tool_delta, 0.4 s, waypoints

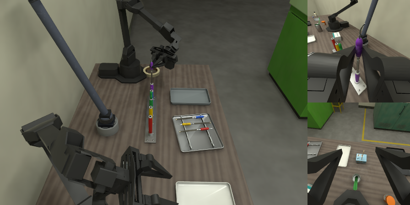R 34 458 254, 85 53 5, 12 -9 -99, 66. L -4 561 939, -61 29 -74, -77 2 64, 11. Camera 780, 0 64 77, 100 0 0

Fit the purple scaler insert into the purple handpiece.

R500500500 L450501515500500501490
